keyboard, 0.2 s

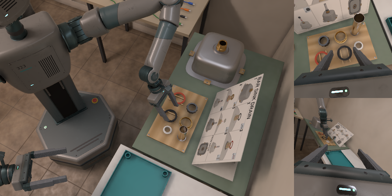R -334 951 264, 96 14 22, 26 -41 -88, 128. L 92 1145 576, 40 88 -25, -53 0 -85, 84. Base. Camera 1194, -2 87 50, 100 2 0

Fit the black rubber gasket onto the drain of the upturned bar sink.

L> f1
